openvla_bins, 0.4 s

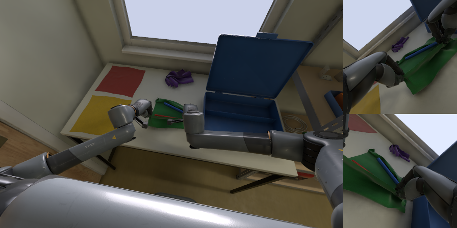R 74 21 746, -1 46 89, 13 -88 46, 0, tips 15 41 123, 24 49 124, 6 50 126, -13 47 121. L -113 1 736, 11 42 90, -33 87 -37, 0, tips 16 -43 123, 24 -51 125, 6 -49 125, -13 -47 121. Base. Head 10 56. Camera 1475, 0 -56 -83

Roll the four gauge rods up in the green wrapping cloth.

128 121 122 128 131 128 0 128 128 128 128 128 128 128 128 128 128 128 128 129 125 133 123 109 117 0 128 128 128 128 128 128 128 128 128 128 128 128 128 128 128 128 128
